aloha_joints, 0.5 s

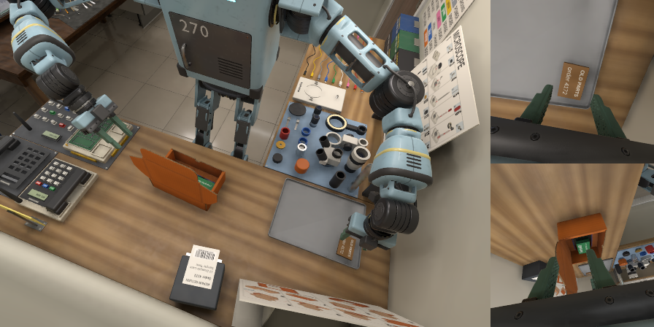R joints 87 53 -94 107 104 -48 -44, 432 -141 970, 4 62 -78, -100 6 0, 43. L joints 63 67 -66 63 83 -74 -10, 434 608 873, 0 -1 -100, 6 100 -1, 58. Torso joints 508. Base. Camera 761 335 1612, -52 -14 -85, -35 93 7
[1.099, 1.170, -1.154, 1.096, 1.449, -1.299, -0.174, 0.53, 1.512, 0.930, -1.633, 1.870, 1.817, -0.831, -0.762, 0.39, 0.508, 0.000, 0.000, 0.000]

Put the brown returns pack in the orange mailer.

[1.043, 1.107, -1.157, 1.007, 1.443, -1.224, -0.209, 0.53, 1.512, 0.930, -1.633, 1.870, 1.817, -0.831, -0.762, 0.39, 0.508, 0.000, 0.000, 0.000]
